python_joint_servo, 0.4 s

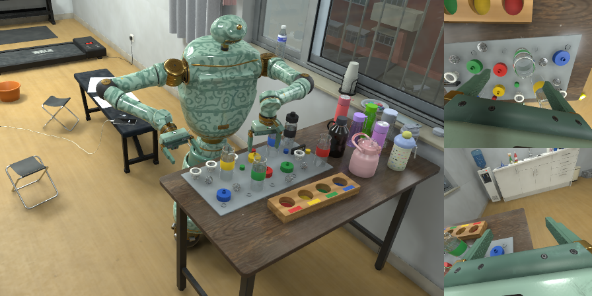R joints 70 83 -75 129 12 -37 -88, 559 -310 975, 92 25 -30, 26 -97 -1, 110. L joints 106 9 -88 72 133 -116 100, 559 19 962, -2 0 -100, -3 -100 0, 110. Torso joints 247. Base. Camera 1799 -671 1840, -78 32 -54, 34 94 6
right.servo_j([1.226, 1.451, -1.316, 2.255, 0.204, -0.637, -1.538])
right.gripper.move(0.110)
left.servo_j([1.857, 0.157, -1.543, 1.250, 2.321, -2.018, 1.738])
left.gripper.move(0.110)
torso.move(0.247)
base.move(0.000, 0.000, 0.000)

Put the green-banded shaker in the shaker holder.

right.servo_j([1.225, 1.451, -1.315, 2.254, 0.201, -0.634, -1.537])
left.servo_j([1.836, 0.100, -1.536, 1.163, 2.261, -1.996, 1.693])
